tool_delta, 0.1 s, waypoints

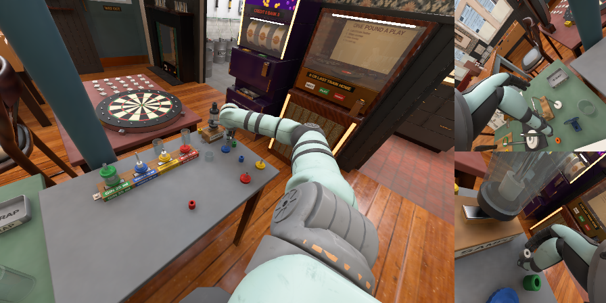R 67 497 657, 0 100 0, 35 0 94, 24, tips 13 21 105, 17 58 105, 4 58 105. L -482 231 28, 0 100 0, 79 0 -61, 81, tips 13 10 103, 18 -89 104, 3 -90 105. Base. Head -52 37. Camera 515, 7 67 74, 99 -11 0

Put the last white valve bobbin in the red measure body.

R500501500500500500496t500504500i500498500m500497500 L500500500500500500500 B500500500
